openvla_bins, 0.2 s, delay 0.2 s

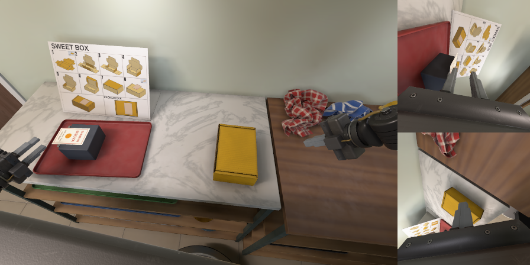R 338 31 590, -35 20 92, 44 90 -3, 0. L -550 42 661, 33 -68 65, 3 -68 -73, 30. Base. Head 11 53. Camera 670, 0 -60 -80

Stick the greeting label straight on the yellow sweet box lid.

128 128 128 128 128 128 0 128 128 128 128 128 128 70 128 128 128 128 128
